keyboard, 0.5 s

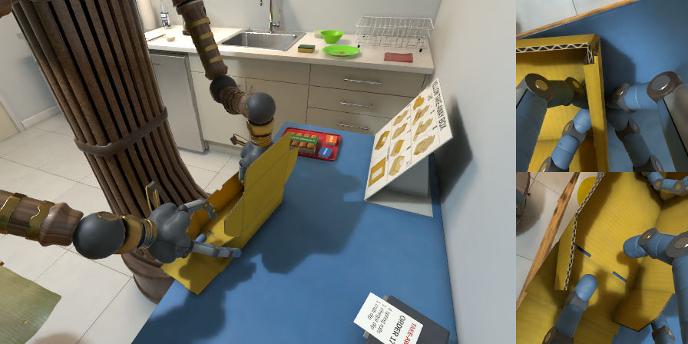R -161 575 482, 47 67 57, 77 0 -64, 195, tips 0 -111 178, 45 0 179, 0 109 179, -19 -1 179. L -6 605 681, 0 100 0, -11 0 99, 10, tips 0 14 171, 16 -4 169, 3 -15 169, -12 4 169. Base. Camera 1408, -2 62 78, 100 3 0

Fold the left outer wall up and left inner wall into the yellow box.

R> a19 r2 w3 k2 e5 j2 L> d8 r1 s6 e6 x10
